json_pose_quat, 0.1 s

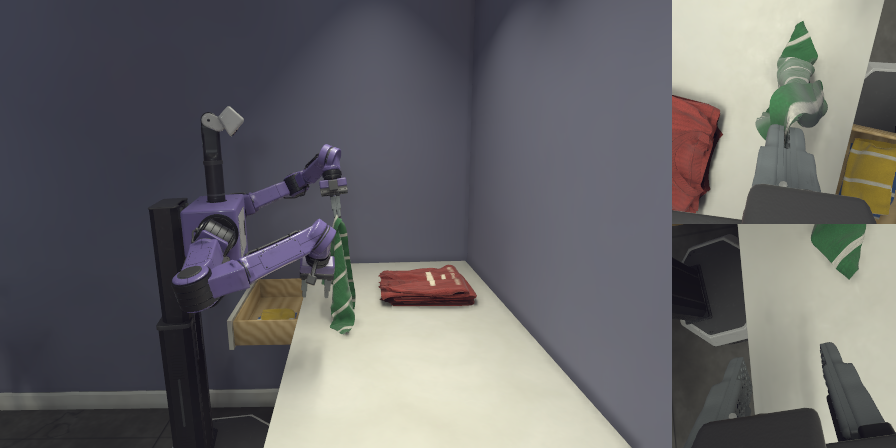R 357 -322 993, -5 43 -90, 99 -7 -9, 53. L 463 -32 1165, 6 -33 -94, -99 11 -10, 2. Base. Camera 283 -1547 1456, 11 97 -21, 99 -12 -3
{"right": {"position": [0.357, -0.322, 0.993], "rotation": [0.182, -0.719, -0.658, -0.131], "gripper": 0.053}, "left": {"position": [0.463, -0.032, 1.165], "rotation": [0.089, 0.650, -0.741, 0.146], "gripper": 0.002}, "base": [0.000, 0.000, 0.000]}

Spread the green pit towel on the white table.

{"right": {"position": [0.359, -0.302, 0.989], "rotation": [0.174, -0.720, -0.659, -0.125]}, "left": {"position": [0.469, 0.006, 1.130], "rotation": [0.097, 0.648, -0.742, 0.140], "gripper": 0.001}}
